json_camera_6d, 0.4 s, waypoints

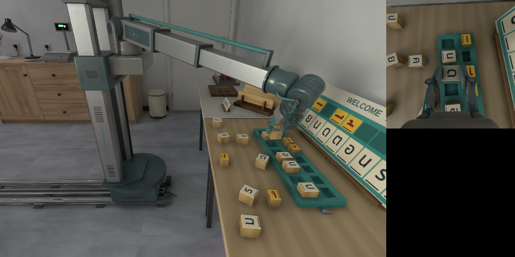R 305 2 732, 3 43 90, 100 -1 -3, 39. Base. Camera 421, 1 -89 -46
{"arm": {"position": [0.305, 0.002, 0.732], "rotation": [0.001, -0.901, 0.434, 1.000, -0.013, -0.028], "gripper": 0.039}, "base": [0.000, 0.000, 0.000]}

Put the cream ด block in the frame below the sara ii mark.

{"arm": {"position": [0.305, 0.022, 0.745], "rotation": [-0.005, -0.901, 0.435, 1.000, 0.005, 0.022], "gripper": 0.029}, "base": [0.000, 0.000, 0.000]}
